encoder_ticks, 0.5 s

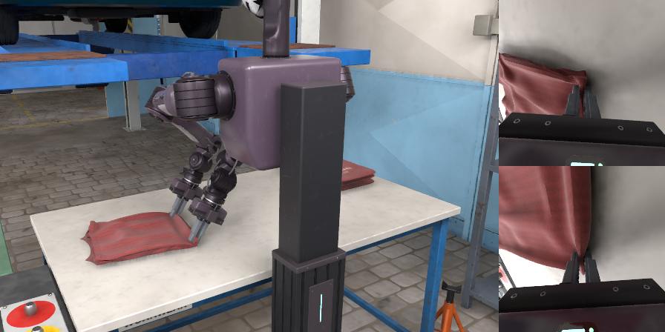R joints 67 7 -117 101 -30 -28 -8, 269 157 18, 4 51 -86, -8 -86 -51, 8. L joints 81 -2 -128 63 -80 -5 -24, 484 135 17, 5 50 -86, -8 -86 -50, 6. Torso joints 816. Base. Camera -975 697 681, 82 -49 -30, -52 -86 0
2809,2125,717,3194,1706,1730,1952,8,2967,2021,593,2770,1143,1986,1775,6,816,0,0,2048

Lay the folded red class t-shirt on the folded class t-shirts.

2816,2114,733,3199,1668,1723,1978,6,2984,2044,601,2806,1142,1982,1781,6,816,0,0,2048
